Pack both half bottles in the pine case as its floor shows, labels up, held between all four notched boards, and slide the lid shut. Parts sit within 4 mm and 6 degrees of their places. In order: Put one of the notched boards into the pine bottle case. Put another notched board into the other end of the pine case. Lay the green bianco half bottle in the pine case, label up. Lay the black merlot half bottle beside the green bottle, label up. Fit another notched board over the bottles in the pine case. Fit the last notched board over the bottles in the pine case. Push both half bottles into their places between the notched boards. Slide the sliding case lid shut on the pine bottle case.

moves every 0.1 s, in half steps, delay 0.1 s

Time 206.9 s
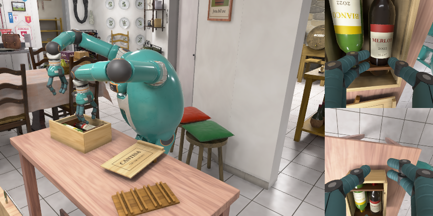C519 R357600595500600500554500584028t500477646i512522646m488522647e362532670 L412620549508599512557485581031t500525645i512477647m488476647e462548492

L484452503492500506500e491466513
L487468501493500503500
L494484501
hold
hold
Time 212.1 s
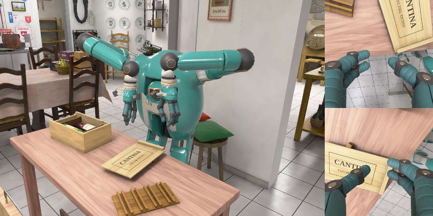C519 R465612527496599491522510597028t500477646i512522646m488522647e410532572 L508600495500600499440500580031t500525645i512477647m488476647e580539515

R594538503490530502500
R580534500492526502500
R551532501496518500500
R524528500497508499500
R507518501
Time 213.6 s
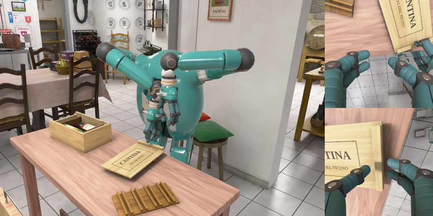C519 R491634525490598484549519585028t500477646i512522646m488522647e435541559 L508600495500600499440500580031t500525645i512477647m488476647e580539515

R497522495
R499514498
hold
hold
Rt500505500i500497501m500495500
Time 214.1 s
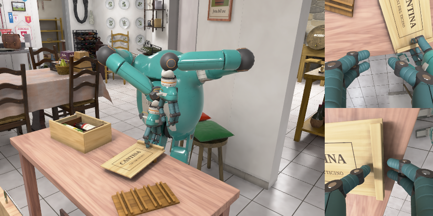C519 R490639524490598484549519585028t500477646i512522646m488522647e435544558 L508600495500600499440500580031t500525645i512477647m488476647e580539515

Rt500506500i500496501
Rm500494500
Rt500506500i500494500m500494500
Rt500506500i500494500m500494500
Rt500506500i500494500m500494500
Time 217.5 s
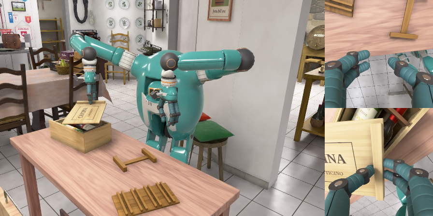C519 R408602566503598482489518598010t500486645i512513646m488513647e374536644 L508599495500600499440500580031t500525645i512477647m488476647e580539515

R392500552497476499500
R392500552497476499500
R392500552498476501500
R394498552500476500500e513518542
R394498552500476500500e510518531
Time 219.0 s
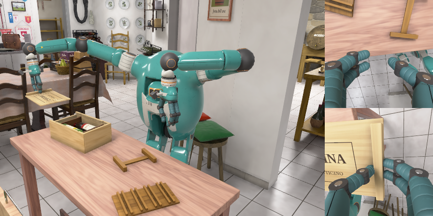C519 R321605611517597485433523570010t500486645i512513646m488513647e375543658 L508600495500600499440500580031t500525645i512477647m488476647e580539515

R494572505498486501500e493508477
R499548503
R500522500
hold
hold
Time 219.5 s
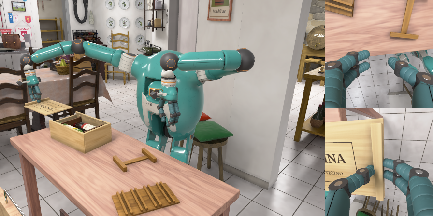C519 R317620613518597486425523562010t500486645i512513646m488513647e373545651 L508600495500600499440500580031t500525645i512477647m488476647e580539515

hold
R506502489502498504500
R512502479502498510500
R516502477502498510500
R518502481501498506500
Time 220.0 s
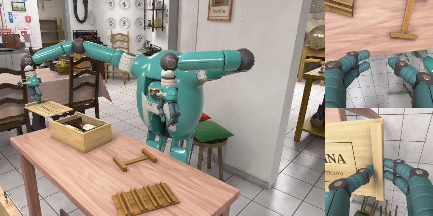C519 R318620611514598487424519562010t500486645i512513646m488513647e373545653 L508600495500600499440500580031t500525645i512477647m488476647e580539515

R516504486
R512508492
R507510497
R505510502
R505506506
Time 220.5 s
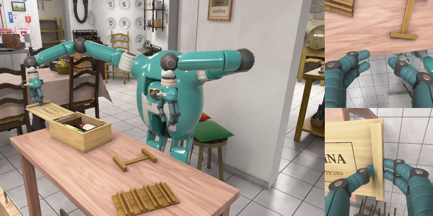C519 R321622607511599488423517561010t500486645i512513646m488513647e374545656 L508600495500600499440500580031t500525645i512477647m488476647e580539515

R508502507
R505500502500498500500
R502500495500496500500
R500500487499494498500
R499500483499492498500
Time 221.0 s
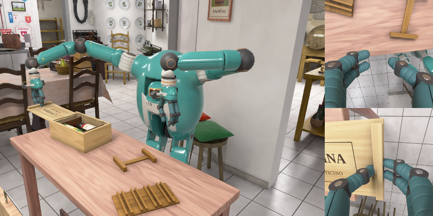C519 R323623608511599488422516561010t500486645i512514646m488513647e374545657 L508600495500600499440500580031t500525645i512477647m488476647e580539515

R498500481499492498500
R498500481500492500500
R503498483500494500500
R510498484499496498500
R517498483
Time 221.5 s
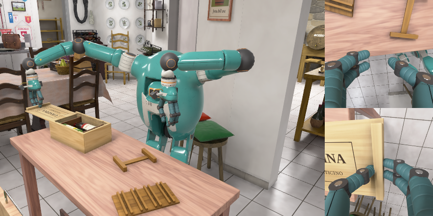C519 R322623604513599489419517556010t500486645i512514646m488513647e373545652 L508600495500600499440500580031t500525645i512477647m488476647e580539515

R519500484
R518500487
R516498488
R509498491
hold
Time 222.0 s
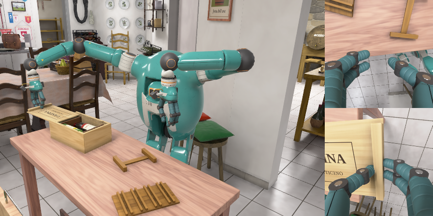C519 R327623599513598489418517555010t500486645i512514646m488513647e373544653 L508600495500600499440500580031t500525645i512477647m488476647e580539515

hold
hold
hold
hold
hold
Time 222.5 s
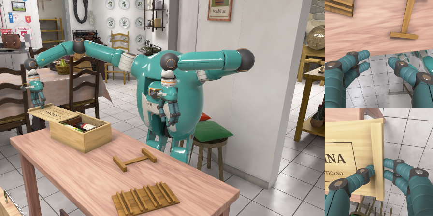C519 R327623599513598489418517555010t500486645i512513646m488513647e373544653 L508600495500600499440500580031t500525645i512477647m488476647e580539515

R514500491t500520490i500484493m500484493
R529500482t500505498i500496499m500496499
R542498472t500499500i500501500m500501500
R548498466t500498500i500502500m500502500
R552500465t500497500i500503500m500503500
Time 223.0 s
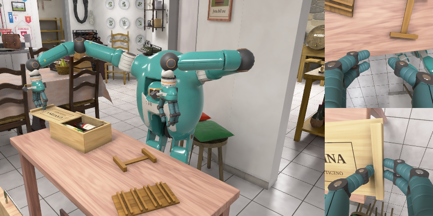C519 R333623595514598489418518555013t500485646i512514647m488514647e374544654 L508600495500600499440500580031t500525645i512477647m488476647e580539515

R554500464t500495500i500505500m500505500
R554500464i500505500
R554500464
R554500464500500500500m500502499
R551500463
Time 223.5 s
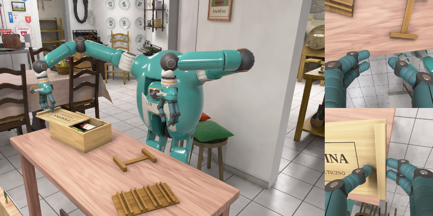C519 R347623585514598489418518555024t500479646i512521647m488520647e374543654 L508600495500600499440500580031t500525645i512477647m488476647e580539515

R553500462e500490485
R554500464i500499500m500499500e498492481
R552498465e500490480
R549502468
R539498471
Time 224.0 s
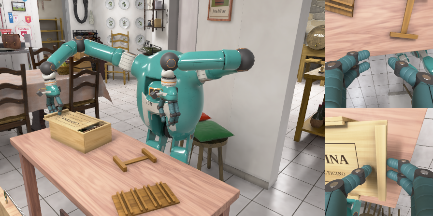C519 R361623575514598489418518555025t500479646i512521647m488521646e373542650 L508600495500600500440500580031t500525645i512477647m488476647e580539515

R530500479500502500500
R524500485
R518500487
R516500488
R516500488
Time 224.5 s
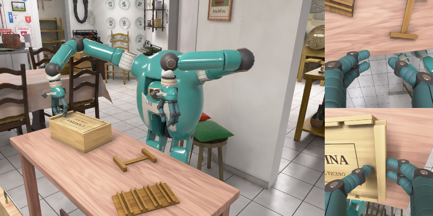C519 R370623569514598489419518555025t500479646i512521647m488520646e373541646 L508600495500600499440500580031t500525645i512477647m488476647e580539515

R516500488
R515500491
hold
hold
hold
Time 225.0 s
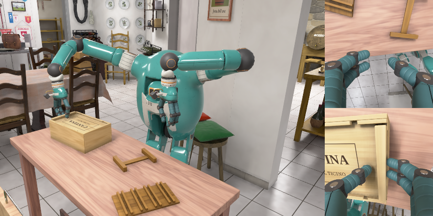C519 R373623567514598489419518555025t500479646i512521647m488521647e373540644 L508600495500600499440500580031t500525645i512477647m488476647e580539515

R498494501t500492499i500508499m500508500
R495486503t500487500i500515499m500515500
R495472503i500513500m500513500
R495460503t500493500i500507500m500507500
R494444505
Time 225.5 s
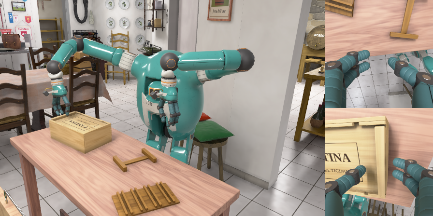C519 R373618567514598488419518555048t500467646i512533647m488533647e373540645 L508600495500600499440500580031t500525645i512477647m488476647e580539515

R492432506
R489424505
R487422506
R490436507
R494458505
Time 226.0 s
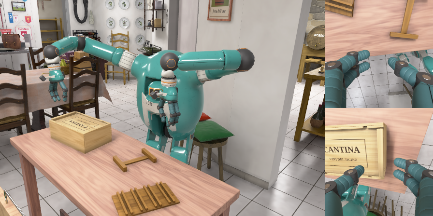C519 R370599569514598488419518555050t500466646i512533647m488533647e374538649 L508600495500600499440500580031t500525645i512477647m488476647e580539515

R496480502
hold
hold
hold
hold
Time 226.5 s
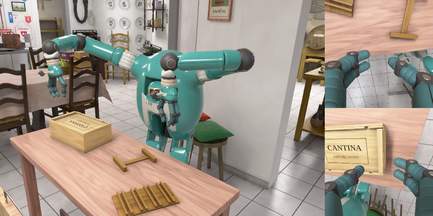C519 R369595569514598488419518555050t500466646i512533647m488533647e375538650 L508600495500600499440500580031t500525645i512477647m488476647e580539515

hold
hold
hold
hold
hold
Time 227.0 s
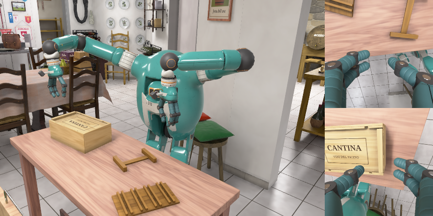C519 R369595569514598488419518555050t500466646i512533647m488533647e375538650 L508600495500600499440500580031t500525645i512477647m488476647e580539515

done
